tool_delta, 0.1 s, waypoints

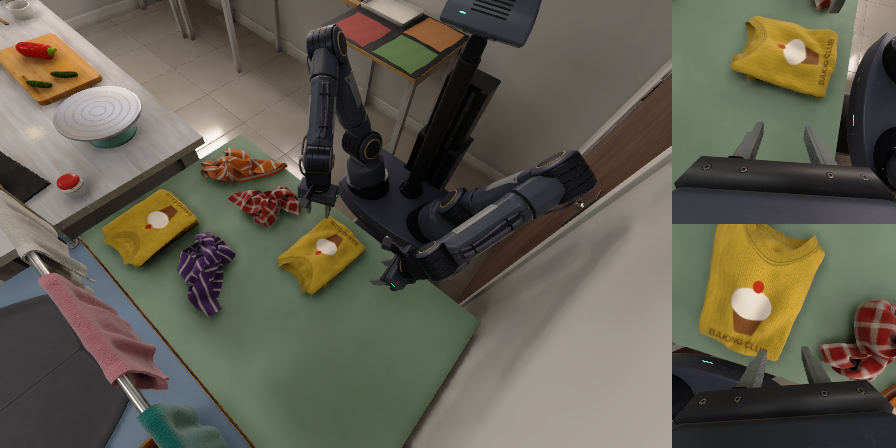R 4 841 549, 2 100 -6, -95 4 30, 49. L 183 821 344, -36 90 25, 56 0 83, 57. Base. Camera 1747, 6 86 51, 100 -7 0

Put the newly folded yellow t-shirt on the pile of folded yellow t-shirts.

R498497504503502473500 L516516517499499502500 B500500500
